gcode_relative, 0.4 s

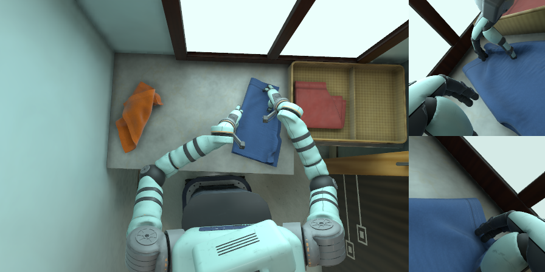R 545 -211 759, 0 10 -99, 100 8 1, 74, tips 13 -4 105, 18 83 105, 4 83 105. L 456 -69 806, -5 -9 -99, -90 45 0, 74, tips 13 4 105, 18 -83 105, 4 -82 105. Base. Camera 268 73 1989, 11 -1 -99, -6 -100 0

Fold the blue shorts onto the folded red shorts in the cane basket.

T1 G91 G1 X0.0 Y-0.8 Z0.3
T2 G91 G1 X1.8 Y-38.2 Z-35.0 A0.2 B0.1 C-3.6 S73.7
